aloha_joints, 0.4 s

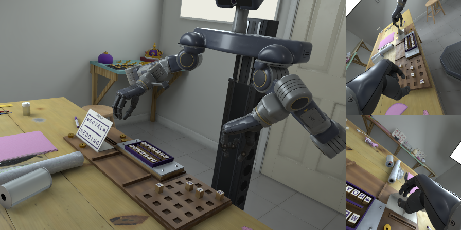R joints 60 66 -93 130 19 -80 67, 464 -164 147, 31 0 -95, 95 0 31, 10, tips 16 35 123, 23 59 124, 6 60 124, -10 40 65, -22 39 58. L joints 74 68 -58 91 100 -102 -55, 416 330 185, 0 0 -100, -31 95 0, 13, tips 15 -27 124, 15 -67 126, 7 -44 74, -10 -40 66, -21 -39 59. Torso joints 488. Base. Camera 1062 742 530, -66 -69 -32, -74 66 10
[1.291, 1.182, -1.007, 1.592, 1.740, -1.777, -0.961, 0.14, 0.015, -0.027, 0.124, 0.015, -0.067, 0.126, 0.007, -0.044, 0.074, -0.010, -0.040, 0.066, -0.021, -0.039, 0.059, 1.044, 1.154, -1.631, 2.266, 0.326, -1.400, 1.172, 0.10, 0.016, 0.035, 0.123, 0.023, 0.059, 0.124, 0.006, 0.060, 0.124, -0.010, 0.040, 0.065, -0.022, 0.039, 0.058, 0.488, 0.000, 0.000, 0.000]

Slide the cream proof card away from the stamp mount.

[1.291, 1.183, -1.007, 1.591, 1.740, -1.777, -0.961, 0.14, 0.015, -0.027, 0.124, 0.015, -0.066, 0.126, 0.007, -0.044, 0.074, -0.010, -0.041, 0.065, -0.021, -0.039, 0.059, 1.270, 1.146, -1.713, 2.277, 0.248, -1.185, 1.112, 0.19, 0.015, 0.030, 0.124, 0.024, 0.063, 0.125, 0.006, 0.063, 0.125, -0.010, 0.041, 0.066, -0.021, 0.039, 0.059, 0.487, 0.000, 0.000, 0.000]
